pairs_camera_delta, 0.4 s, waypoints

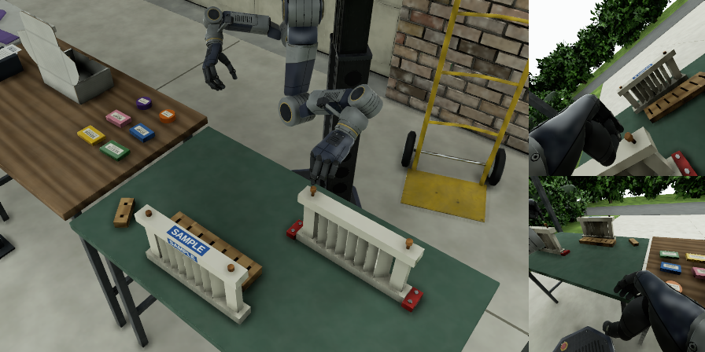R -130 -338 1770, 54 80 26, -58 58 -58, 56, tips 15 11 124, 21 82 126, 4 82 125, -12 83 122, -28 85 109. L 129 12 1270, -23 87 44, 60 -23 77, 0, tips 21 -44 80, 17 -48 125, 6 -44 75, -10 -40 66, -22 -38 60. Base. Camera 1109, -2 -72 -69

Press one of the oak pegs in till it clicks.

R: position x=+0 y=+0 z=+0 rotation rx=+0.2 ry=+0.3 rz=+0.5 grip=+1 index index_x=+0 index_y=+1 index_z=+0 middle middle_x=+0 middle_y=+0 middle_z=+0 ring ring_x=+0 ring_y=+1 ring_z=+0 little little_x=+0 little_y=+0 little_z=+0 | L: position x=+0 y=+9 z=+8 rotation rx=+0.0 ry=+0.0 rz=+0.0 thumb thumb_x=+0 thumb_y=+0 thumb_z=+0 index index_x=+0 index_y=-1 index_z=+0 middle middle_x=+0 middle_y=+0 middle_z=+0 ring ring_x=+0 ring_y=+0 ring_z=+0 little little_x=+0 little_y=+0 little_z=+0 | base forward=+0 left=+0 turn_left=+0.0
